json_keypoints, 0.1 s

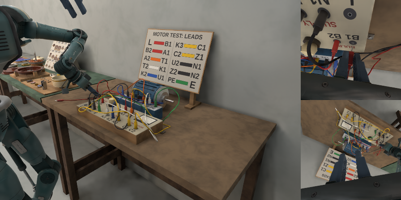R 426 -195 469, 35 34 -87, -93 19 -31, 20. L 395 185 87, 58 30 -75, -46 89 0, 11. Base. Camera 556 -858 456, 11 92 -37, 99 -11 0
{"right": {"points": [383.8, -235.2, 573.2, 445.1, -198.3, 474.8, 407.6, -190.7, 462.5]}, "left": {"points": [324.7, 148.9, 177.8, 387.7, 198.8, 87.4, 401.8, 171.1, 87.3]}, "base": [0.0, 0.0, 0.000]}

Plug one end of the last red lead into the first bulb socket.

{"right": {"points": [383.8, -235.3, 573.1, 445.1, -198.4, 474.7, 407.6, -190.8, 462.4]}, "left": {"points": [324.7, 148.9, 175.8, 390.2, 193.9, 85.4, 399.3, 176.0, 85.3]}, "base": [0.0, -0.2, 0.000]}
